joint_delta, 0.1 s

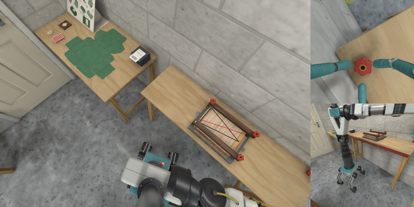R joints 71 90 -70 36 -84 83 29, 339 -872 869, 8 -4 -100, -11 99 -4, 44, tips 0 -28 199, 25 14 200, -25 14 199. Torso joints 290. Base. Head 20 69. Camera 102 5 1789, 34 13 -93, 34 -94 -1

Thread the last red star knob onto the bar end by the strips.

R495501497502508494501499i500500500m500500500 B500500500
